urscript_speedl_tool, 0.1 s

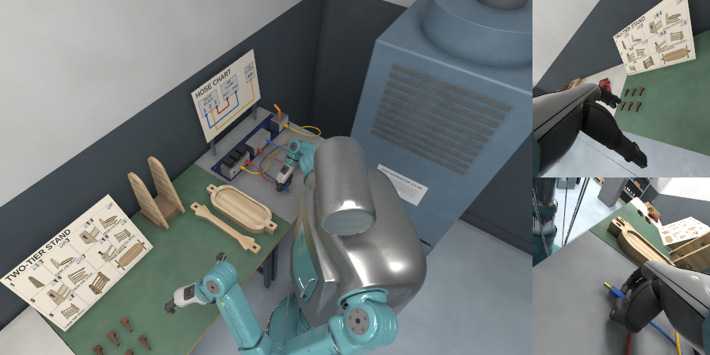R 79 1309 955, 4 100 -3, -73 1 -69, 1, tips 18 35 106, 19 58 107, 7 44 65. L -225 1029 325, 0 100 0, 99 0 15, 96, tips 15 12 123, 21 -106 124, 4 -106 125. Base. Camera 1315, 0 79 62, 100 0 0

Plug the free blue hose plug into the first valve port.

speedl(in_tool([-0.020, 0.011, -0.091, 0.05, 0.01, 0.31]), a=5) # right
rq_move(255) # right
set_thumb([0.000, 0.000, 0.000]) # right
set_index([0.000, 0.000, 0.000]) # right
set_middle([0.000, 0.010, -0.015]) # right
speedl(in_tool([0.000, 0.000, 0.000, 0.00, 0.00, 0.00]), a=5) # left
rq_move(0) # left
set_thumb([0.000, 0.000, 0.000]) # left
set_index([0.000, 0.000, 0.000]) # left
set_middle([0.000, 0.000, 0.000]) # left
set_base([0.000, 0.000, 0.00])
